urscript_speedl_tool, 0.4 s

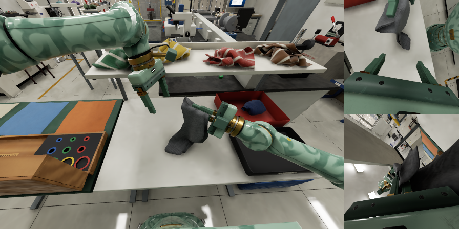R 81 288 290, -87 -7 50, -30 87 -39, 5. L -43 263 299, 28 95 -14, -44 0 -90, 85. Base. Head -3 48. Camera 506, 0 74 67, 100 0 0

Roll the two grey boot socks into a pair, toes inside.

speedl(in_tool([0.033, 0.040, -0.007, -0.20, 0.16, 0.06]), a=5) # right
rq_move(255) # right
speedl(in_tool([0.000, 0.000, 0.000, 0.00, 0.00, 0.00]), a=5) # left
rq_move(59) # left
set_base([0.000, 0.000, 0.000])
set_head([0.00, 0.00])
